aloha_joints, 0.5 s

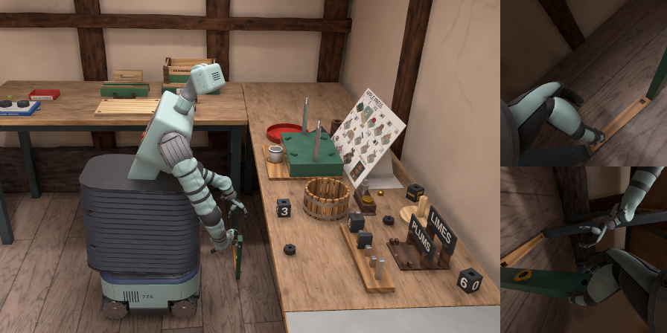R joints 53 13 -97 48 -94 -35 124, 414 54 272, 57 27 -78, -3 95 30, 34, tips 11 11 104, 16 57 105, 3 59 106. L joints 15 10 9 71 44 -42 -10, 412 288 251, -17 -18 -97, -98 2 17, 63, tips 13 -2 105, 11 -77 105, 2 -77 105. Torso joints 33. Base. Camera 343 -1838 1689, 6 88 -47, 100 -5 3
[0.260, 0.174, 0.163, 1.245, 0.775, -0.735, -0.169, 0.78, 0.013, -0.002, 0.105, 0.011, -0.077, 0.105, 0.002, -0.077, 0.105, 0.926, 0.228, -1.694, 0.838, -1.640, -0.610, 2.166, 0.42, 0.011, 0.011, 0.104, 0.016, 0.057, 0.105, 0.003, 0.059, 0.106, 0.033, 0.000, 0.000, 0.000]

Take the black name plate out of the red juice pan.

[0.260, 0.174, 0.163, 1.244, 0.775, -0.734, -0.170, 0.78, 0.013, -0.002, 0.105, 0.010, -0.078, 0.104, 0.003, -0.077, 0.105, 0.928, 0.180, -1.693, 0.792, -1.643, -0.609, 2.175, 0.24, 0.017, 0.046, 0.094, 0.017, 0.036, 0.097, 0.004, 0.046, 0.101, 0.033, 0.000, 0.000, 0.000]
